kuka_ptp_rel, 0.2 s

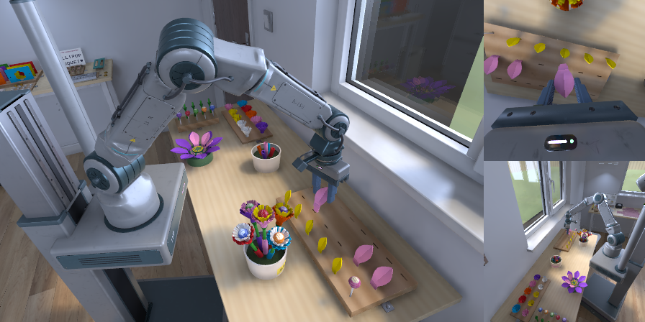R joints 24 39 33 99 -27 48 -15, 591 1 133, 2 1 -100, -58 81 0, 39. Torso joints 519. Base. Camera 410 -601 704, -4 81 -59, 100 -1 -9

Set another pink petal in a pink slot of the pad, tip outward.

PTP_REL {A1 -1.29, A2 -3.74, A3 3.12, A4 8.20, A5 -1.39, A6 -2.42, A7 -3.92}
GRIP(38.4)
